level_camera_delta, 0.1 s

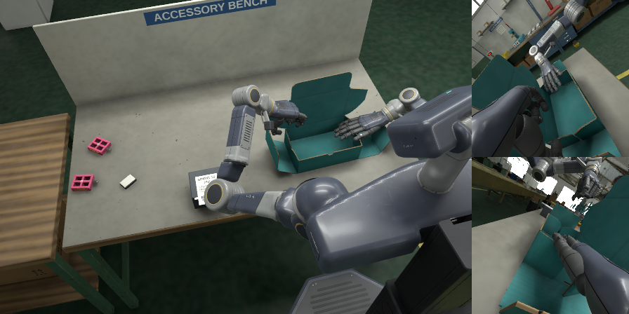R 389 1157 924, -36 91 -23, -90 -40 -16, 27, tips 50 106 74, 26 143 97, 4 153 102, -17 145 97, -40 122 85. L 118 994 865, 13 99 5, -94 14 -30, 33, tips 16 -12 111, 17 -76 108, 6 -45 74, -9 -40 63, -22 -41 56. Base. Camera 1172, -5 79 61, 100 6 0

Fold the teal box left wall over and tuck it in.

R501510497498500497502t502497503m500500500r500500500l500498503 L468502487506500482520t499513514i498484517m500501501r500500502l500500502 B500500500
